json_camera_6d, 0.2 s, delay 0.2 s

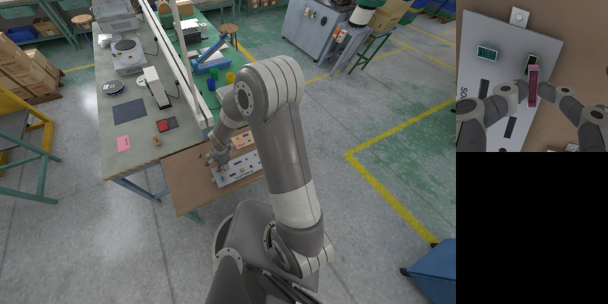R -41 79 897, -2 51 86, -64 -67 39, 8, tips 0 -16 175, 30 95 176, 0 16 177, -30 94 176. Base. Head 20 60. Camera 883, 0 -50 -87
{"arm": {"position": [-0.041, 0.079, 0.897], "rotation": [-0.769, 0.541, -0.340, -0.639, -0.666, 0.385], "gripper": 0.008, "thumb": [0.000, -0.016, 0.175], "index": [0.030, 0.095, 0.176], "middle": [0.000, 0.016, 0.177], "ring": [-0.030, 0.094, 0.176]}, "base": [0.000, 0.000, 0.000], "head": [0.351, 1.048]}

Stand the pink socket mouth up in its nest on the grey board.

{"arm": {"position": [0.040, 0.053, 0.917], "rotation": [-0.876, 0.398, -0.273, -0.482, -0.758, 0.440], "gripper": 0.000, "thumb": [0.000, -0.010, 0.173], "index": [0.030, 0.094, 0.176], "middle": [0.000, 0.006, 0.174], "ring": [-0.030, 0.094, 0.176]}, "base": [0.000, 0.000, 0.000], "head": [0.350, 1.048]}
